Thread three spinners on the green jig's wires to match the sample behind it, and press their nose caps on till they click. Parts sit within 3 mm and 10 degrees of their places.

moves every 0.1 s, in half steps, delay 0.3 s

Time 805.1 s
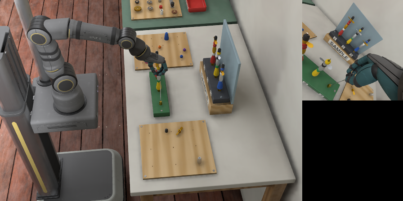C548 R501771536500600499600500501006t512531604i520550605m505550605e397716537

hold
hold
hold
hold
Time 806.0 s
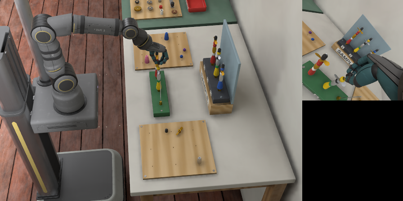C548 R502771553500600500600500507006t512531604i520550605m505550605e399716539

hold
hold
hold
Rt501502500i500498500m500499500
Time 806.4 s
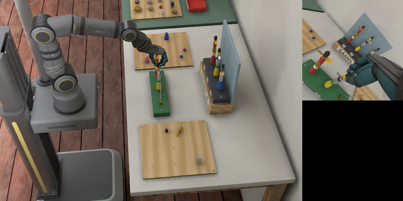C548 R501774553500600500600500507006t512531604i520550605m505550605e399716539

R500502500t500501500i500499500
Rt500499500i500501500m500501500
Rt500499500m500502500
R501500499t500498500i500502500m500503500
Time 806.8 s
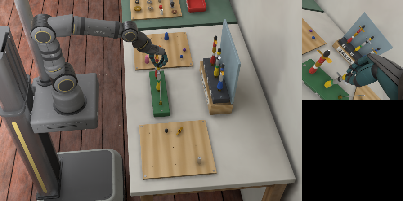C548 R502774552500600500600500507007t512531605i520550606m505550605e399716539

R501496499t500497500i500503500m500503500
R504488499t500496500i500504500m500503500
R506478500t500495500m500501500
R508472500i500501500
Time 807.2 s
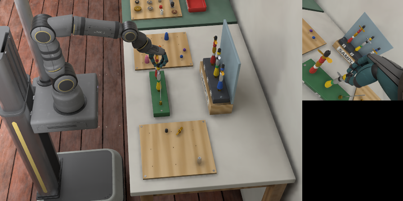C548 R501775553500600500600500507010t512530605i520551606m505552605e399716539

R507472501t501498500
R507480501
hold
hold
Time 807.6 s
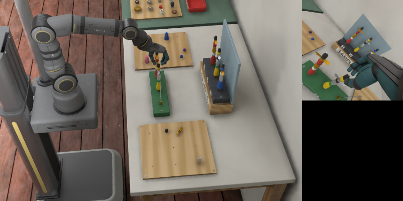C548 R502771553500600500600500507018t512525605i520555606m505554605e399716539

hold
Rt500503500i500496500m500498501
Rt500505500i500494500m500496501
Rt500505500i500494500m500495500
Rt500505500i500493500m500494500
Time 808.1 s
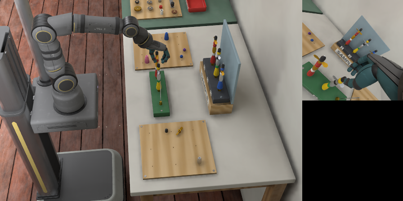C548 R503769553500600500600500507017t513525605i520554606m505554605e400716539

Rt500505500i500493500m500494500
Rt500505500i499494500m500495500
Rt500505500m500494500
Rt500502499i499497499m500499499
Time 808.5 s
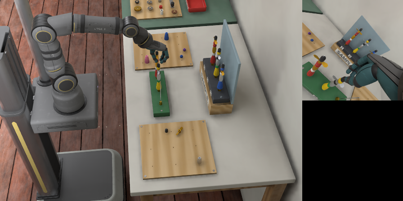C548 R503769553500600500600500507005t513530605i521547606m505548606e400716539

R501500499t500506498i499496498m500497498
R501506499t501511496i499494498m500495497
R501512499t501511496i499494498
R501518499t500503499i499498499m500499500
R501520499i499498499
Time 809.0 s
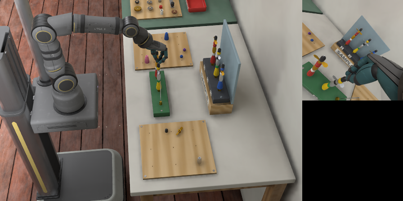C548 R503769553500600500600500507000t513534604i520542605m505543605e399716539

R501522499
R501526499t501506498i499496499m500498499
R501532499
R501534499
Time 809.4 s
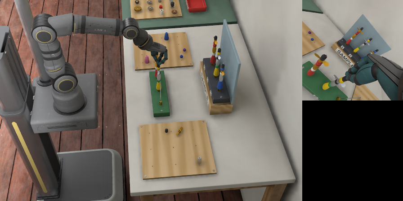C548 R503771553500600500600500507000t512535604i520540605m505542605e400716539

R503534500
hold
hold
R504516501
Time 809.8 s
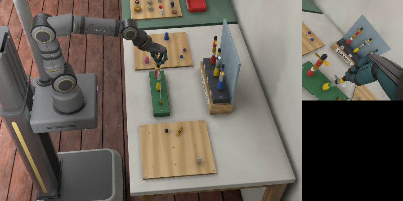C548 R503772553501600500600499507000t512535604i520540605m505543605e400715539

R503498508t501499500i501503501m500504501
R506474537t500486501i502515502m500511501
R509454571t501480501i502523501m501519501
R513456602501498499500t500479500i499521499m500515500
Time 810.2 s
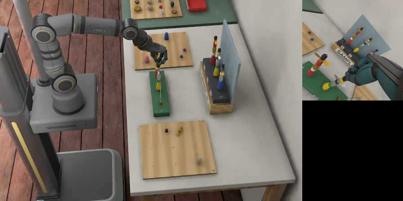C548 R503772553500600500600500507000t512535604i520540605m505543605e400716539

R514482620500494500500i499514499m500514500
R516512630500492500500i499508499
R516530633500492500500i499503499
R517538631501494499500
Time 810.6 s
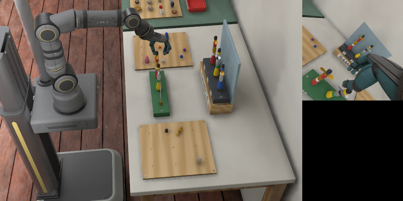C548 R504766565500600500600500507032t513516605i521561606m506560605e402716541

R516542630501494499500i500501499
R517546628501492499500
R516548627501492499500
R516550627500492500500
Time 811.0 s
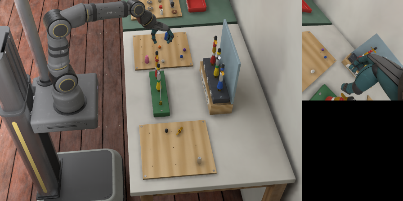C548 R507771587500600500599500512042t512512604i520566605m506567605e410716546

R514552626500492500500e556532569
R516556624501492499500
R514560623501492499500
R514564620501494499500
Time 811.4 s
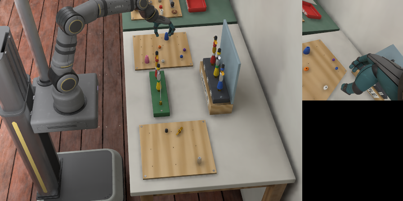C548 R509778606500600500599500515043t512512604i520567605m506567605e420719554

R513570616501494499500
R513578607501494499500
R513582596501492499500
R509574573
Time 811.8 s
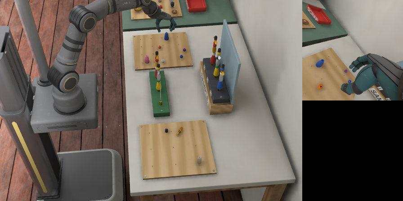C548 R511789630500600499598500520043t512512604i520567605m506567605e430726567

R508558549
R503534525
R503516508500498500500
hold
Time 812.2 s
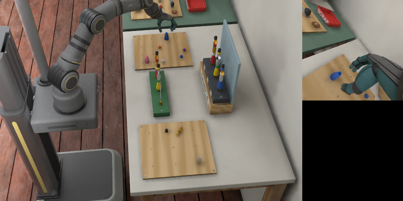C548 R513802646500600499597500523043t512512604i520567605m506567605e436738579

hold
R500498497
hold
R500508500t500505500i500495500m500495499
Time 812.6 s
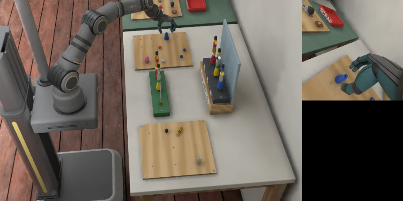C548 R514806648500600499597500524043t512512604i520567605m506567605e438741582

R501526501503500500500m500495499
R500542503t500505500i500495500m500495500
R501548501t500504500i500495500m500496500
R500540500t500504500i500496500m500496500
R500524500i500496500m500495500
Rt500503500i500496500m500496500
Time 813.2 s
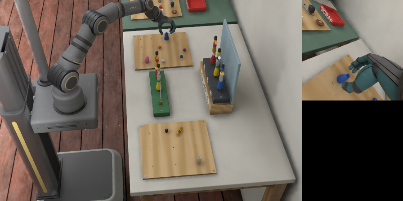C548 R514808648500600500597500524035t512515604i520563605m506563605e438742582

Rt500503500i500496500m500496500
Rt500503500i500496500m500496500
Rt500504500i500496500m500496500
Rt500504500i500496500m500496500
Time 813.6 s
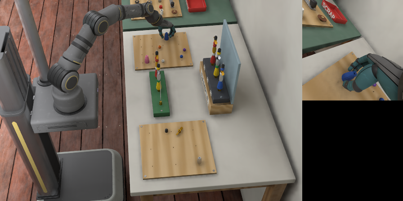C548 R514814649500600501597500524025t512520604i520557605m506557605e439744584

Rt500504500i500495500m500495500
Rt500499500i500495500m499500500
Rt500502500i499500500m500499500
Rt500504499i499500499m500499499
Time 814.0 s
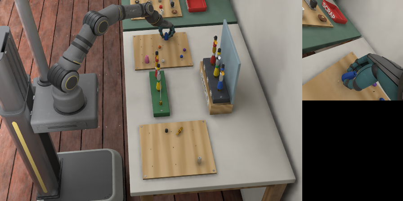C548 R514814649500600501597500524017t513523604i520553605m506553605e439744584

Rt501506499i499500499m500498499
R500496497
R500482497i500498500
R501462496
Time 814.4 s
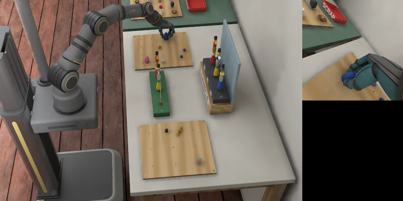C548 R514814649500600501597500524016t513523605i520551605m505552605e439744584

R501428490500502500500t500504499
R498400482
R497384463500504500500
R497380446500504500500
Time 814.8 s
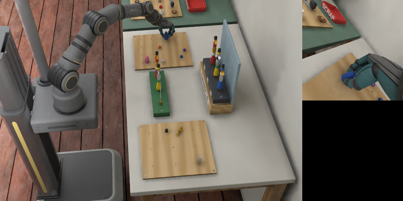C548 R514812649500600500597500524015t513524604i520552606m505552605e438743583

R493388427499506501500
R492396414
R490410398499506501500
R490420390
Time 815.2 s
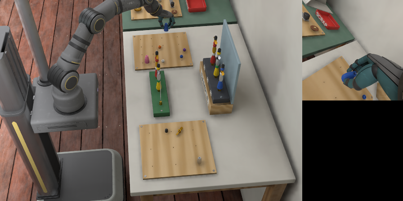C548 R513795644500600501597499523015t513524604i520551606m505552605e436736578

R491430383500506500500
R490438378
R489448374500506500500
R489454371
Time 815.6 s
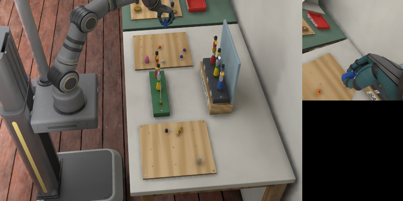C548 R512780631500600500598500520015t513524604i520551606m505552605e429726567

R488462369499506501500
R490468367
R488476366499506501500
R488482366
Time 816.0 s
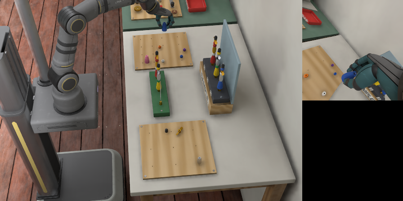C548 R510769608501600501599499517015t513524604i520551606m505552605e420719555

R490488364500506500500
R490494364
R488498363500506500500
R488500363
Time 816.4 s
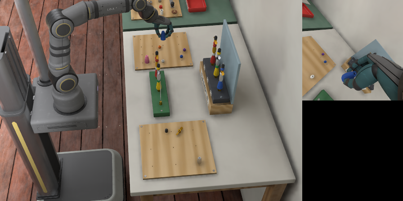C548 R508765588500600500599500515015t513524604i520551606m505552605e411716546

R488504366499506501500
R490510367
R490526373499506501500
R490540381t499503499m500498500
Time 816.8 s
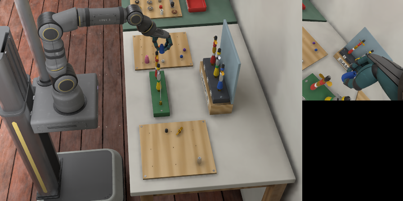C548 R506764562501600500599499511015t513524604i520551606m505552605e403716541

R492544408500504500500
R495538434
R498526465500502500500
hold
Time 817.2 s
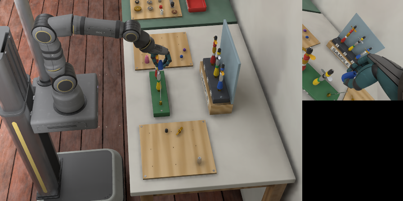C548 R505766543500600500600500509015t513524604i520551606m505552605e400716539

hold
R501500499
hold
hold
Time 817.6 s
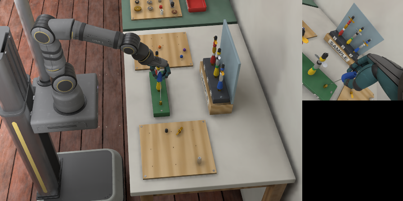C548 R504772533500600500600500508015t512524604i520551606m505552606e401716538

R503506500
R503516500
R504530499
R501540499501500501500
R500550497510500501500
R501556496520500503500
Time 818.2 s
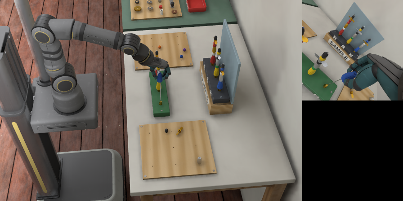C548 R504773532500600500600500507015t512524604i520551606m505552606e401716538

R500558494531500502500
R501558493538500504500
R501556493542500502500
R501556493542500502500
